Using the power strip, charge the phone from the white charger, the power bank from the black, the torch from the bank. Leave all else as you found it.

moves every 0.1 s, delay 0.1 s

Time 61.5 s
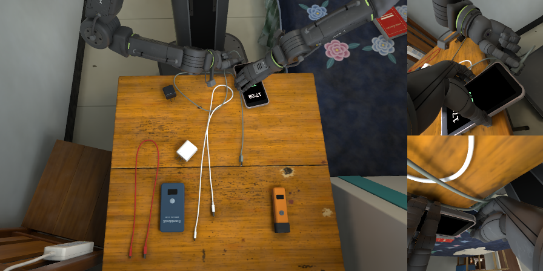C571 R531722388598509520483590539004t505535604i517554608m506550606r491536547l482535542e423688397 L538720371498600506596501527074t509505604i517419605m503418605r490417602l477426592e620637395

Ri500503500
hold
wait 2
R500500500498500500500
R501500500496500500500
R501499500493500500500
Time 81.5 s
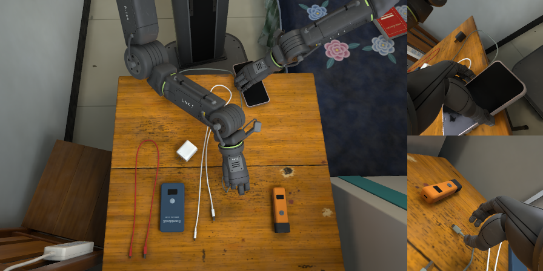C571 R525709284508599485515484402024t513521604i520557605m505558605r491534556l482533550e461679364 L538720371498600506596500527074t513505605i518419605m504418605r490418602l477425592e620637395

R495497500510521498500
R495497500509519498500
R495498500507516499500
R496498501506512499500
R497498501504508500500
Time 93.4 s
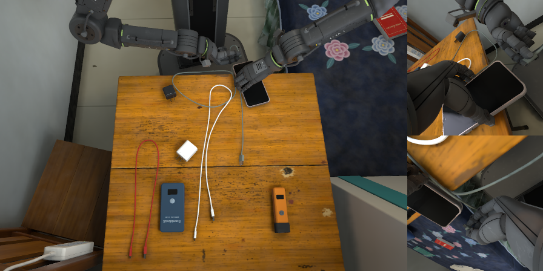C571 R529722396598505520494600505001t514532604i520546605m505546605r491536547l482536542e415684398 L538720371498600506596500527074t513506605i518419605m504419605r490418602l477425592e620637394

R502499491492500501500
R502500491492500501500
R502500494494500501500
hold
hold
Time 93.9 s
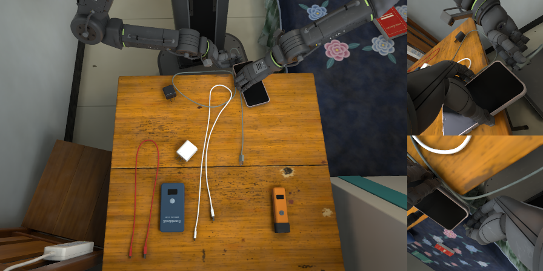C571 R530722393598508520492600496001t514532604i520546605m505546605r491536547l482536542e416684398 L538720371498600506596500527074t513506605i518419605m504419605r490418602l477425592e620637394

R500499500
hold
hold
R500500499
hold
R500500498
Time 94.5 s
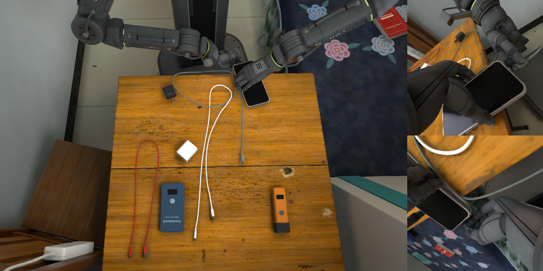C571 R530722392598509520492600495001t514532604i520546605m505546605r491536547l482536542e416684399 L538720371498600506596500527074t513506605i518419605m504419605r490418602l477425592e620637394

hold
R500499499
hold
hold
hold
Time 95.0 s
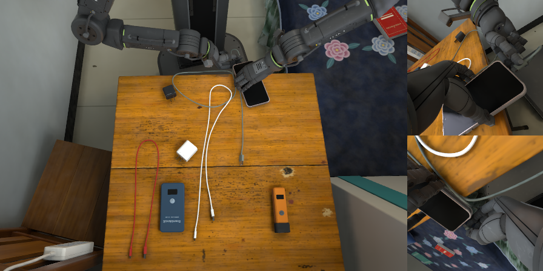C571 R530722392598509520492600495001t514532604i520546605m505546605r491536547l482536542e417684398 L538720371498600506596500527074t513506605i518419605m504419605r490418602l477425592e620637394

R500500500
hold
R501500499
R501500498
R501500497
hold
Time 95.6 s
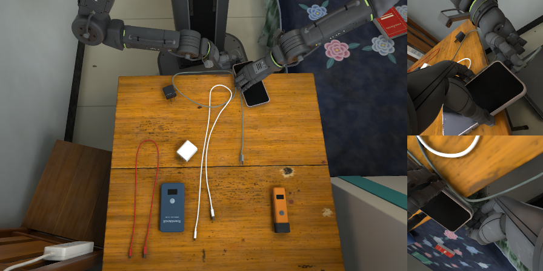C571 R530722391598509520492600496001t514532604i520546605m505546605r491536547l482536542e417685398 L538720371498600506596500527074t513506605i518419605m504419605r490418602l477425592e620637394

R500500497
R500500497t502521491i497490496m500490495
R500499497t502524489i497489496m500489495
Rt503526487i497487495m499488494
R500500498t503528486i497486494m499487493
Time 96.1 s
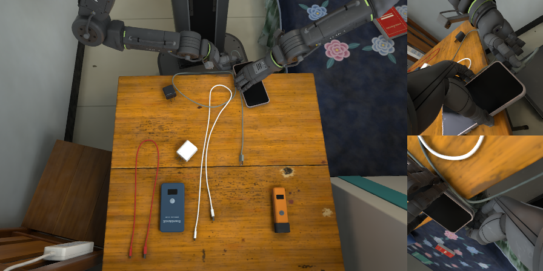C571 R531722390598509520492600496001t513533604i519546605m506546605r491536547l482536542e417685397 L538720371498600506596500527074t512506604i518419605m504419605r490418602l477425592e620637394

hold
R500500499
hold
hold
R500500500
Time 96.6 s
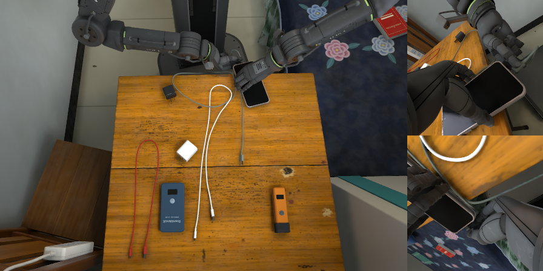C571 R531722390598509520492600495000t512533604i515546605m501545604r491536547l482536542e417685397 L538720371498600506596500527074t512506604i518419605m504419605r490418602l477425592e620637394

R501500500
R501500499 L499501502
R501500498
R501501498 L499501503
R502501498
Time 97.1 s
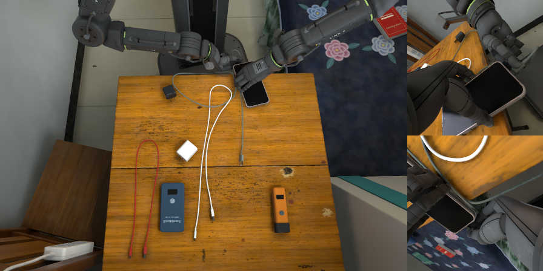C571 R531722390598509520492600495000t511533604i515546605m501545604r491536547l482536542e418685397 L538720371498600506596500527074t511506604i518419605m504419605r490418602l477425592e620637394

L499501503
R501500498 L499501503
hold
hold
R501500499
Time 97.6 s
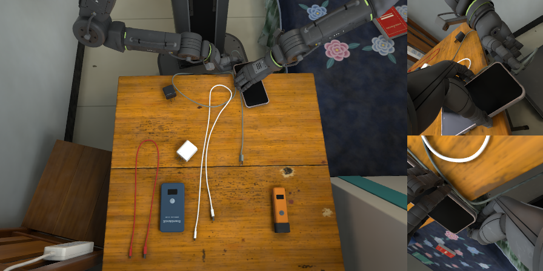C571 R531722389598509520492600496000t511533604i515546605m501545604r491536547l482536542e418685396 L538720371498600506596500527074t509506604i517419605m503419605r490418602l477425592e620638395

hold
hold
R501500498t508537476i500480490m503483490 L499501504t504466501i500519500m500510500r500505501l500501500
R502500498t509540473i500479489m503482488 Lt506449495i500528499m500514500r500507501l500502501
Rt509540472i499479488m502481487 L499501505t506447494i500529498m501515500
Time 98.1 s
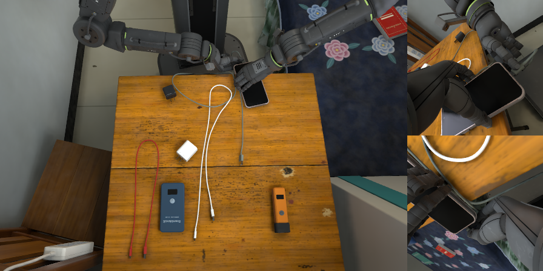C571 R531722389598509520492600496000t511533604i516546605m502545605r491536547l482536542e418685396 L538720371498600506596500527074t508506604i517420605m503419605r490418602l477425592e620638395

R503499497i496479488m499479486 Ll500499500
Rt508540472 Ll501500500
R502498496 L499501505l500501500
hold
hold
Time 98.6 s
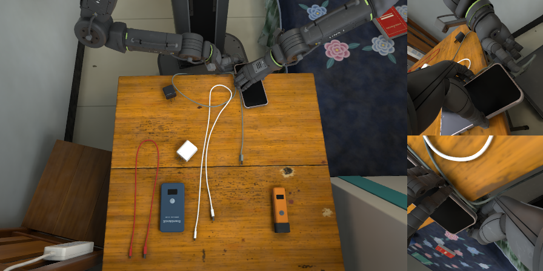C571 R532723389598509520492600496000t511533604i519545605m505546605r491536547l482536542e419685396 L538720371498600506596500527073t504505604i517420605m503418605r489417602l477427592e620638395

Lt510448494l500498500
hold
hold
R501498498
R501498499 L499502503
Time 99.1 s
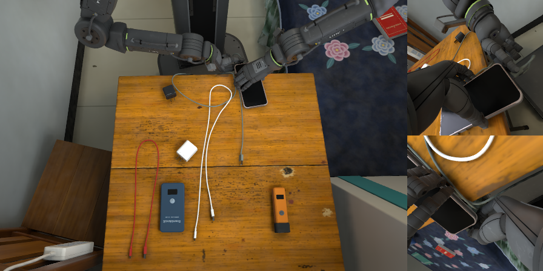C571 R532722389598509520492600496000t511533604i519545605m505546605r491536547l482536542e419685396 L538720371498600506596500527073t502504604i517420605m503418605r489417602l477426592e620638395

R501498501 L499502502
R501498502 L499501500
R500498502 L500501500
R500498502 L500502500
hold
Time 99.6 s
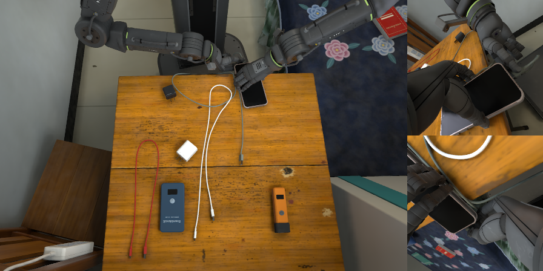C571 R532722390598509520492600496000t511533604i519545605m506546605r491536547l482536542e419686397 L538720371498600506596500527073t505504604i518420605m504418605r490417602l477426592e620638395

hold
hold
Rt507537476i496481490m498481488l500499501
Rt504522489i498491495m499490494r500500501l500500502
Rt501501499i500503500m500502499r500498506l501498505
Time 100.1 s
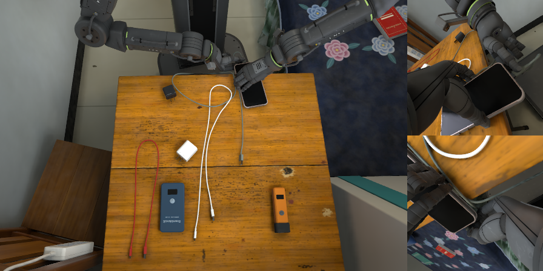C571 R532722390598509520492600496000t512533604i519545605m505546605r491536547l481535543e419686397 L538720371498600506596500526073t505505604i518420605m504418605r490417602l477426592e620637395

Rt500493501i500507500m500506500r500498507l500498504
Rt500491501i500507500m499506500l500499503
Rt500491501m499505500r500500503
R500500501t500497500i500502500m500502500l501500501
Rr500500501l501500501
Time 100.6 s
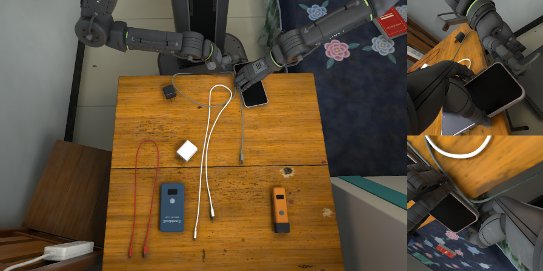C571 R532722390598509520492600495016t512525605i520554605m505554605r492534555l481533548e419686397 L537720371498600506596500527073t508505604i518420605m504418605r490417602l477426592e620637395

Ri500499500m500499500l500500501
Rt500501500m500499500l500500501 Lt507447493l500501500
Rl500500501
hold
Ll500498500
hold
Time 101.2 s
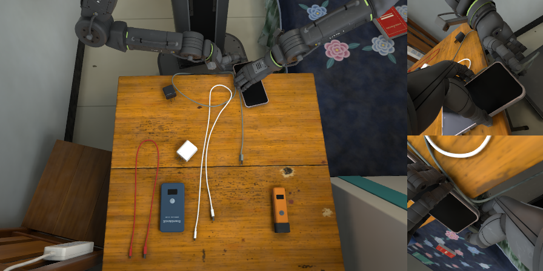C571 R533722390598509520492600495014t513526604i520553605m505553605r492534555l482533549e419686397 L537720371498600506596500527073t510505605i518420605m504418605r490418602l477427592e620638395

hold
R499500501 Ll500501500
R498500502
R497500504
R496500504
R496501504
R497501503 Ll500499500
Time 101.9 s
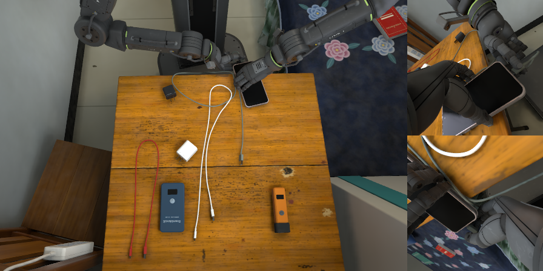C571 R532722391598509520492600495014t513526604i520553605m505553605r492534555l482533549e418685398 L537720371498600506596500527073t510505605i518420605m504418605r490418602l477426592e620638395

hold
R499500502
hold
Ll500501500
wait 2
Rt500505500i500496500m500496500l501499501
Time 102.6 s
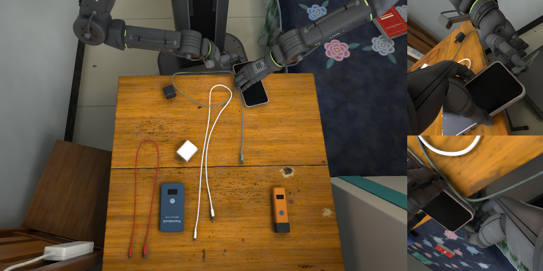C571 R531722391598509520492600495014t513526604i520553605m505553605r492534555l482533549e418685398 L537720371498600506596500527073t510505605i518420605m504418605r490418602l477426592e620638395

Ll500499500
Rt500505500i500496500m500495500
Rt500505500i500496500m500495500
Ri500496500m500495500
Rt500499500i500496500m500500499 Ll500501500
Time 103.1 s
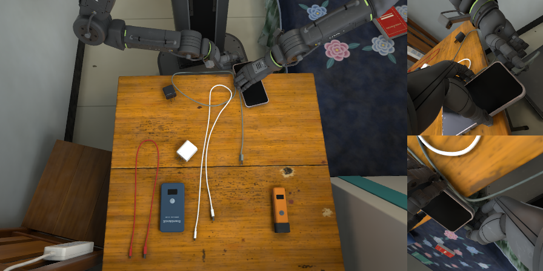C571 R531722391598509520492600495004t513531605i520548605m505547606r492534555l482532550e418685398 L537720371498600506596500527073t510505605i518420605m504418605r490418602l476425592e620638395

Rt501510497i499496499m500496498
Rt503528486i498488494m499488493r500500498l500500498
Rt507541473i496481489m498480488
Rt508542468i495479487m498478485r500500497l501500498 Ll500499500
Rt508541469l501500498
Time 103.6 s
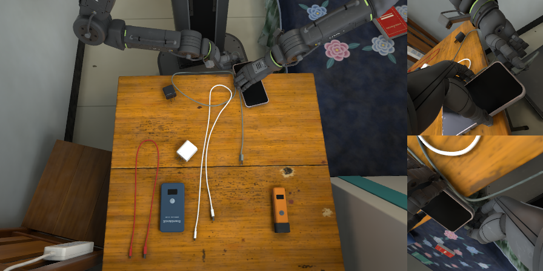C571 R531722391598509520492600495000t512534604i520546605m505546605r492534554l482533549e418685398 L537720371498600506596500527073t511505605i518420605m504418605r490418602l476426592e620638395

Ri495478488r500500498
Rt508540470r500500498l500500498
Rr500500498l500500498 Ll501501500
hold
Ri495478487r500500498l500501498
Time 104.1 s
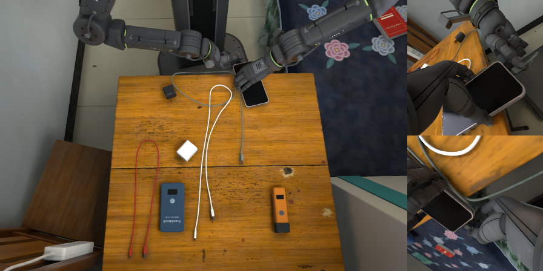C571 R531722391598509520492600495000t512534604i520546605m505547605r492533550l482533545e418685398 L537720371498600506596500527073t511505605i518420605m504418605r490418602l477426592e620638395

hold
R500500500 L500501501
R500499499r500501499l500501499
R500499498501500500500 L500501502
R501498497 L500501503
R501498496502500501500 L499501504
R501498496r500501499l500501499
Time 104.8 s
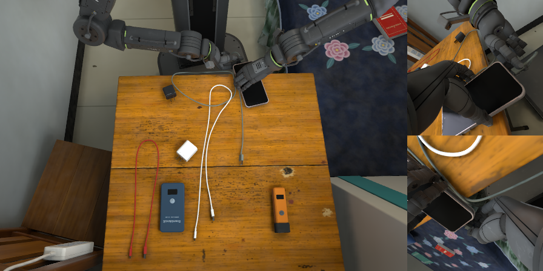C571 R531722391598509520492600496000t512534604i520546605m505547605r492534548l482534543e418685398 L537720371498600506596500527073t510504605i518420605m503418605r490418602l477426592e620638395

R501498495 L499501504
R501498495501501500500
L499502504
Rm498477485r499501499
Rt509541469
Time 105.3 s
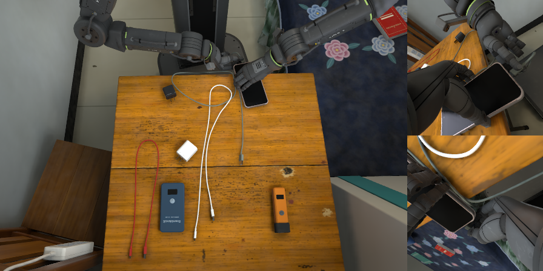C571 R532722390598509520491600499000t511535604i520546605m505547605r492535547l482535543e418685397 L537720371498600506596500527073t506504604i517420605m503418605r489417602l477426592e620638395

hold
hold
R501498497 L499501504
R502498496499502500500 L499501505
R503498496499503500500
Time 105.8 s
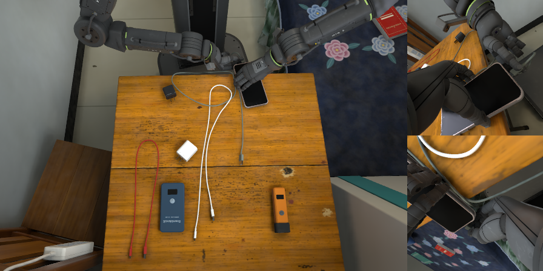C571 R532722390598509520491600499000t511535603i520546605m505547605r491536547l482535542e418685397 L537720371498600506596500527073t506504604i517420605m503418605r489417602l477426592e620638395

R503498496499504499500 L499502506
R503497496499504499500e503504510
R502497496499504499500e503504512 L498502506
Re503503510
R501498496
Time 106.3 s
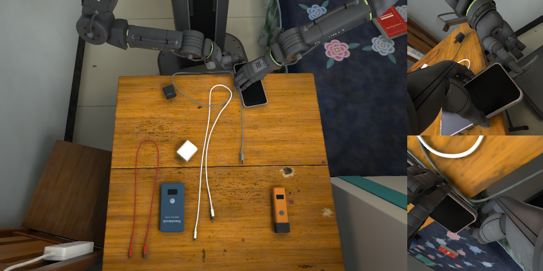C571 R532722390598509516491600499000t511535603i520546605m505547605r491536547l482535542e419686400 L537720372498600506596500527073t504504604i517420605m503418605r489417602l477426592e621638395

L499502505
hold
hold
R501498495 L499502506
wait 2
R500499497 L499502504t511448493l500499500
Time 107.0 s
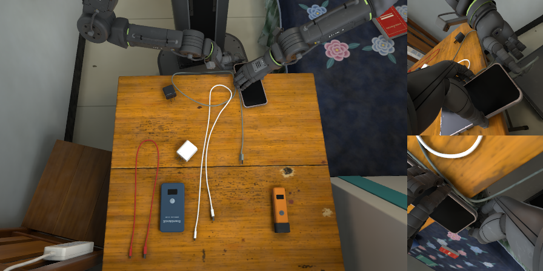C571 R533722390598509515491600499000t510535603i520546605m505547605r491536547l482535542e420687402 L537720372498600505596500527073t503504604i517420605m502418605r489416602l477426592e621638396

R499499498 L499502503
R499499500 L500502502
R498499501 L500501501l500502501
R498500502 L500501500
L500502500
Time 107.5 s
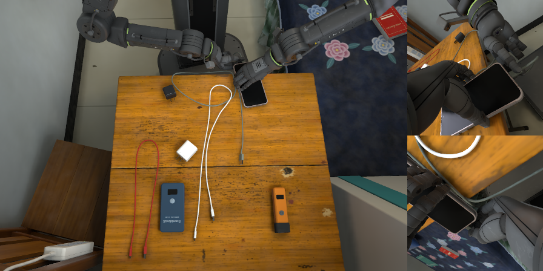C571 R532722390598509515491600499000t510535603i520546605m505547606r491536547l482535542e419687402 L537720372498600506596500527073t505504604i517419605m503418605r489416602l477425592e620638395

R499500502 L500502500
R500499501500500500500 L500501500
R500499501
hold
hold
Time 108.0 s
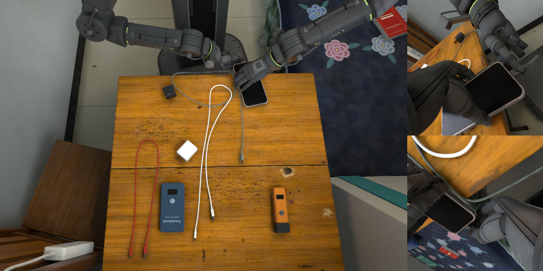C571 R532722391599509514491600499000t511535603i520546605m505547606r491536547l482535542e419687403 L537720371498600506596500527073t508504604i518419605m504418605r490417602l477427592e620638395

Rt504524488i497488495m499487493
Rt500499500i500499500m500499500
Ri500501500m499501500
Rt500499500i501501500m499501500
Rt500499499i500502499m499502499
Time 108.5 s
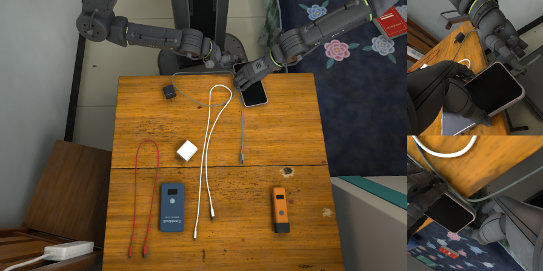C571 R532722391599509515491600499002t511533604i519547605m507548606r491536547l482535542e419687403 L537720371498600506596500527073t508504604i518419605m504418605r490417602l477427592e620638395

Rt500498499i500502499m500502499
Rt500492500i500508500m500507499r500499503l500499503
Rt501492501m500505500
Ri500504501r500499506l501498505
Rr500500504l500499503
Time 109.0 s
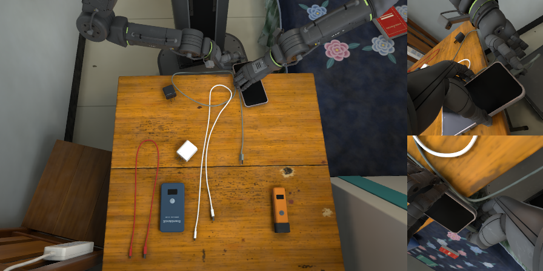C571 R532722391599509515491600499016t512526604i520555605m506555605r491535549l481534545e419687403 L537720371498600506596500527073t509504605i518419605m504418605r490417602l477427592e620638395

Ri500499500r500500502l500500502
Rr500500502l500500501
Rl501500501
hold
Rr500500501l500500501
Rl500500501
R499500501r500500501 L500500500
R494499501 L500492499
R489499501r500499501 L500483496
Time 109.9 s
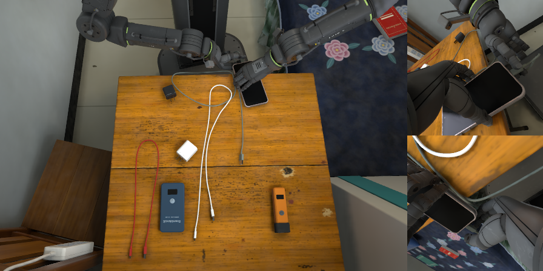C571 R532722391599509515491600499019t512523604i520555605m505555605r491534555l482533549e419687403 L537720371498600506596500527073t510504605i518419605m504418605r490417602l477427592e620638395

R483498502 L500478483500501500500
R479496502 L499478467500502500500
R476491503t500501500 L499482452500503499500
R476485503 L500485442500504499500
R479479503 L502490440499505499500
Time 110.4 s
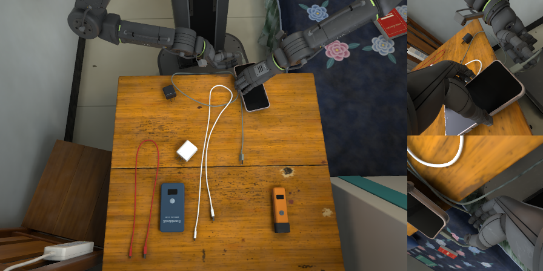C571 R527721391599509514491600499019t512523604i520555605m505555605r491533556l482533549e413683403 L537714365499600507597500525073t510504605i518419605m504418605r490418602l477427592e618631390

R484475503 L506495444499506500500
R488475503 L511505458499507500500
R491478503 L515514473499507500500e492518496
R493482502e492494504 L512520486e493517498
R494486502e494496506 L508521493e494515499
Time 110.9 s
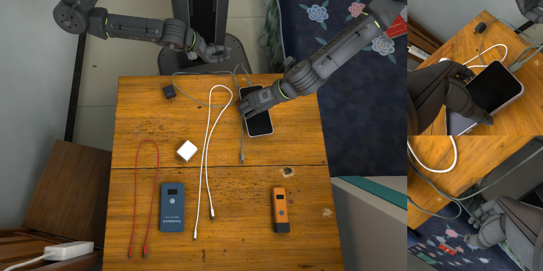C571 R519712392599509514491600499019t513524604i520555605m505555605r491533556l482533549e406678403 L540714343500600507599499517073t511504605i518419605m504418605r490418602l477427592e612634384

R496490502e497498506 L503516498499501500500e496510499
hold
hold
hold
hold
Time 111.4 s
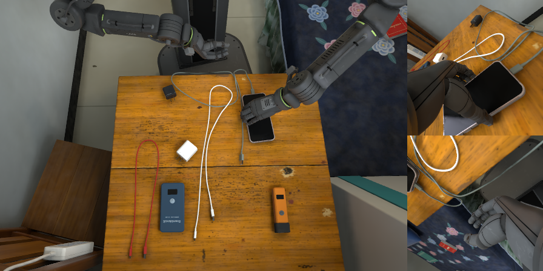C571 R517708392598509515491600499019t513524604i520555605m505555605r491533556l482533549e404677405 L542720341500600506599499514073t511504605i518419605m504418605r490418602l477427592e611638384

hold
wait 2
R500500501
hold
hold
Lt501473501i499515501m500508500r500503500
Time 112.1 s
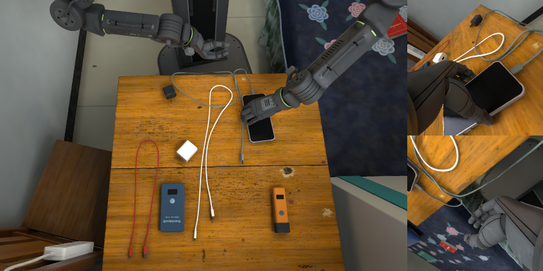C571 R517708393599509515491600499019t513524604i520555605m505555605r491533556l482533549e404677405 L542720341500600506599499514073t511504605i518419605m504418605r490418602l477427592e611638384

Lt499500500i500500501m500501500r500500501
Lt500501500i500499500m500499500r500499500l500499500
Lt500501500i500499500m500498500r500498500l500498499
Lt500501500i500498500m500498500r500498500l500497499
L500500501t500501500i500497500m500497500r500497500l500497499
Lt501502499i500493499m500495500r500495500l500493497
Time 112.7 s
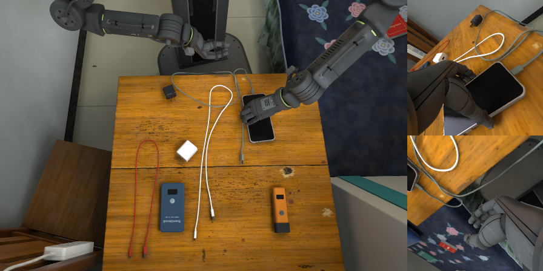C571 R517708393599509515491600499019t513524604i520555605m505555605r491533556l482533549e404677405 L542720341500600506599499514080t510508604i518416605m504416605r490415602l477426592e611638383

Lt502502499i500495499m500495500l500490496
Lm500495500
Lt501502500m500496500l499493497
Ll499494497
hold
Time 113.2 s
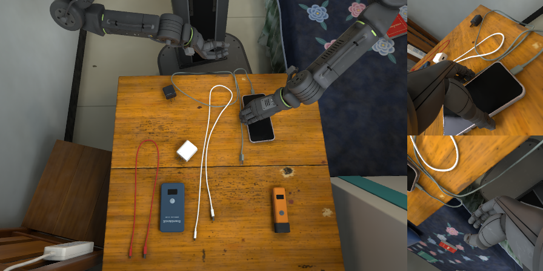C571 R517708393599509515491600499019t513524604i520555605m505555605r491533556l482533549e404677405 L542720341500600506599499514081t512510603i518410604m504411605r490410602l477415587e611638384

hold
Lm499498499
hold
hold
Lm500501500
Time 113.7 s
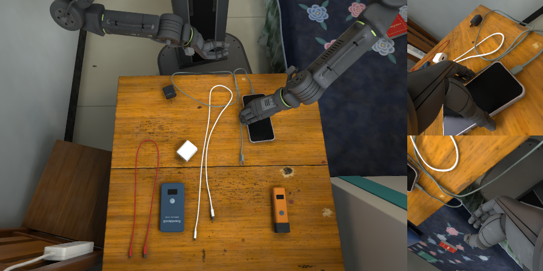C571 R517708392599509515491600499019t513524604i520555605m505555605r491533556l482533549e404677405 L542720341500600506599499514081t512511603i518410604m503409605r490410602l476412586e611638384

hold
hold
hold
hold
hold
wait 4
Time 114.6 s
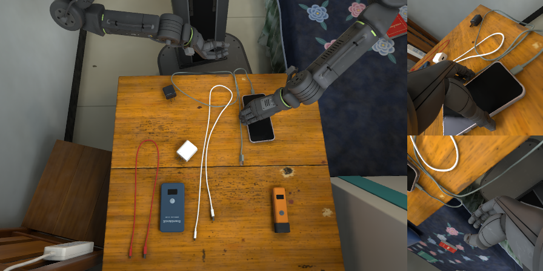C571 R517708393599509515491600499019t513524604i520555605m505555605r491533556l482533549e404677405 L542720341500600506599499514081t512511603i518410604m503410605r490410602l476412586e611638384

R501497494495499501500 L500498501
R502494487490497501500 L500497501
R504491478483494502500 L500496501
R505488471477493503500 L500496500
R506485465473491504500 L500495500
R506483461470491505500 L500495500
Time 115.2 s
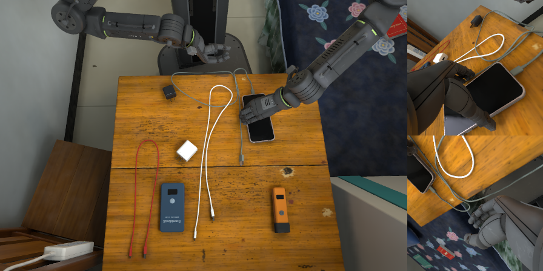C571 R518706387597514518489598483019t513524604i520555605m505555605r491533556l482533549e406678402 L542719341500600506599499514081t512511603i518410604m503410605r490410602l476412586e611638384

R506482459469490505500 L500495501
R506482459468490505500e510498471 L500495501
R506482459468490504500e509496471 L500494501
R507482459468490504500e509496472 L500494501
R507482460468490504500e508495474 L500494501
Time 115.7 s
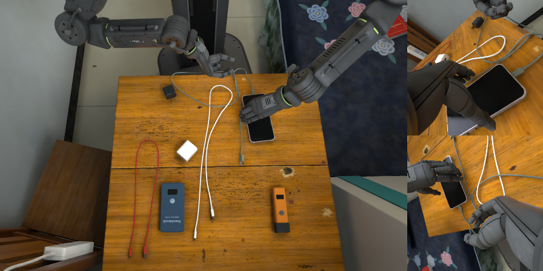C571 R521700370593529522488581443019t513524604i520555605m505555605r491533556l482533549e410678391 L542717341500600506599499514081t512511603i518410604m503410605r490410602l476412586e612636384

R506482460468490505500 L500494501
R502484463468490505500 L500493501
R498486467468491505500 L499493501
R491490474468491504500 L499493501
R484494480468490504500 L500493501
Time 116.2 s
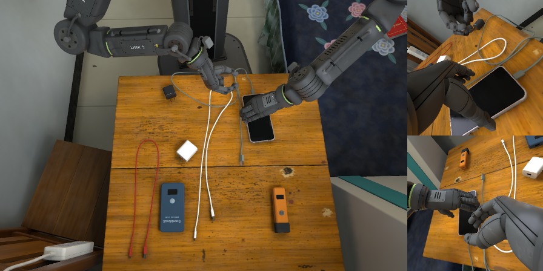C571 R522694355587545519495548412019t513524604i520555605m505555605r491533556l482533549e412675382 L542715341500600506599499514081t512511603i518410604m503410605r490410602l476412586e612635384

R478498486468490504500 L500494501
R473500490468490505500 L500494501
R471502492468490505500e471478514 L500495501
R470503494468490505500e472478517 L500495501
R470503494468490504500 L500495500
